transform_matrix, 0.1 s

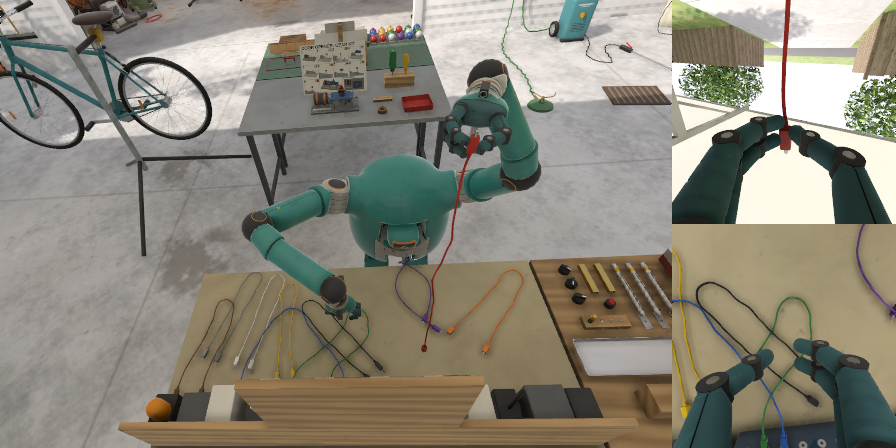R 420 -207 993, -22 6 -97, 2 100 6, 21, tips 0 -20 146, 12 18 147, -12 19 147. L 509 43 1687, 94 -35 4, 35 94 0, 5, tips 0 13 145, 12 -7 146, -12 -10 147. Base. Camera 976 -121 2038, -67 -9 -74, -2 99 -10
right matrix: -0.975 0.020 -0.220 0.420 0.007 0.998 0.060 -0.207 0.221 0.057 -0.974 0.993; gripper: 0.021; thumb: 0.000 -0.020 0.146; index: 0.012 0.018 0.147; middle: -0.012 0.019 0.147
left matrix: 0.035 0.346 0.937 0.509 -0.016 0.938 -0.346 0.043 -0.999 -0.003 0.038 1.687; gripper: 0.005; thumb: 0.000 0.013 0.145; index: 0.012 -0.007 0.146; middle: -0.012 -0.010 0.147
base: 0.000 0.000 0.000

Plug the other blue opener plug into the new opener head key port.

right gripper: 0.022; middle: -0.012 0.019 0.146
left matrix: 0.035 0.346 0.937 0.509 -0.016 0.938 -0.346 0.043 -0.999 -0.003 0.039 1.687; gripper: 0.000; thumb: 0.000 -0.007 0.135; index: 0.012 0.006 0.139; middle: -0.012 0.007 0.139
